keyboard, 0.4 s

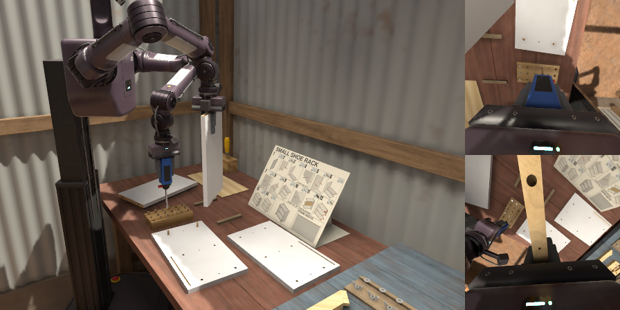R -81 301 1212, 1 100 -1, 96 -1 -27, 16. L -258 486 1253, 0 100 -1, -84 -1 -54, 42. Base. Camera 711, 0 31 95, 100 -1 0

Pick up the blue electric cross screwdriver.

R> x16 L> a1 f6 x10
